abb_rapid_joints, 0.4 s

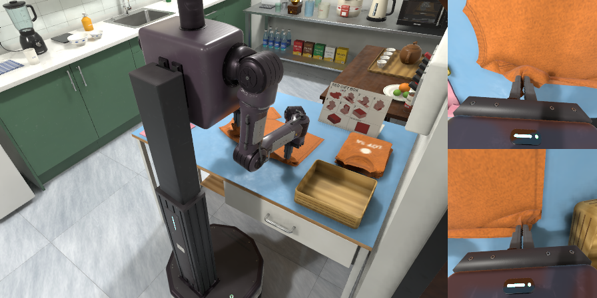R joints -6 -6 4 95 -50 -97 46, 374 -164 847, -11 0 -99, 0 -100 0, 3. L joints -4 -9 1 98 -40 -103 39, 394 143 884, -11 0 -99, 0 -100 0, 7. Torso joints 880. Base. Camera -542 -674 1739, 55 54 -63, 67 -74 -6
T_ROB_R: MoveAbsJ [-6.0,-5.5,4.2,94.5,-50.1,-96.9,45.7], vmax, fine, tool0;
T_ROB_R: g_MoveTo 3.1;
T_ROB_L: MoveAbsJ [-3.7,-8.5,1.1,97.5,-40.1,-103.2,38.7], vmax, fine, tool0;
T_ROB_L: g_MoveTo 6.8;
Set_torso [880.0];
Set_base [0.0,0.0,0.0];

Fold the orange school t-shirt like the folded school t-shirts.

T_ROB_R: MoveAbsJ [3.8,-8.4,7.8,81.0,-46.8,-104.6,41.2], vmax, fine, tool0;
T_ROB_R: g_MoveTo 0.8;
T_ROB_L: MoveAbsJ [10.0,-8.4,3.5,76.2,-35.9,-105.3,35.5], vmax, fine, tool0;
T_ROB_L: g_MoveTo 7.6;
Set_base [-0.1,0.1,0.0];
